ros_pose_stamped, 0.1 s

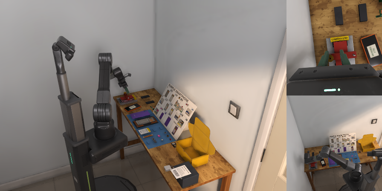R 589 427 87, 33 -12 -94, -34 -94 0, 36. Base. Camera -641 -1240 1195, 57 66 -49, 75 -66 -1
pose: {position: {x: 0.5886, y: 0.4273, z: 0.0869}, orientation: {x: 0.969, y: -0.170, z: 0.177, w: 0.033}}
gripper: {position: 0.0364}
base: {forward: 0.0000, left: 0.0000, turn_left: 0.000}

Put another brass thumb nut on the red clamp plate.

pose: {position: {x: 0.6001, y: 0.3762, z: 0.0962}, orientation: {x: 0.953, y: -0.200, z: 0.221, w: 0.054}}
